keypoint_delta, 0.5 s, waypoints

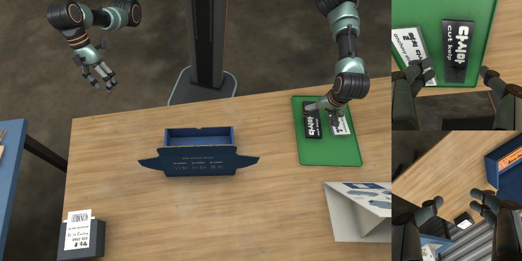R -345 695 515, 18 91 -38, 88 -32 -35, 43, tips 0 -31 145, 12 30 146, -12 29 146. L 405 845 470, 1 98 17, -100 0 9, 74, tips 0 46 146, 12 -45 147, -12 -45 147. Base. Camera 922, -5 90 44, 100 5 0

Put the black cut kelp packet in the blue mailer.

R500500500496501502504498499t500500500i500500500 L501555511497499501505499498t500499500i500500500m500500500 B500500500
